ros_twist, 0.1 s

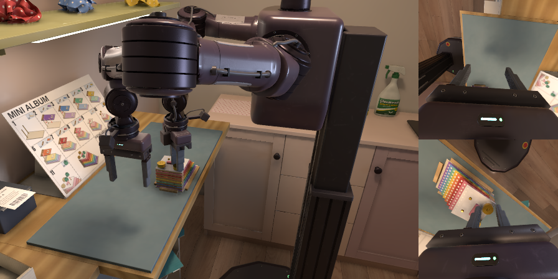R 343 80 107, 0 0 -100, -65 76 0, 34. L 402 270 167, 0 0 -100, 100 -2 0, 80. Base. Camera 68 868 615, 20 -87 -46, -97 -23 2

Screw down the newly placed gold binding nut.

right_twist: {linear: {x: 0.001, y: 0.006, z: 0.005}, angular: {x: -0.03, y: 0.02, z: 0.36}}
right_gripper: {position: 0.039}
left_twist: {linear: {x: 0.000, y: 0.000, z: 0.000}, angular: {x: 0.00, y: 0.00, z: 0.00}}
left_gripper: {position: 0.080}
cmd_vel: {linear: {x: 0.000, y: 0.000}, angular: {z: 0.00}}
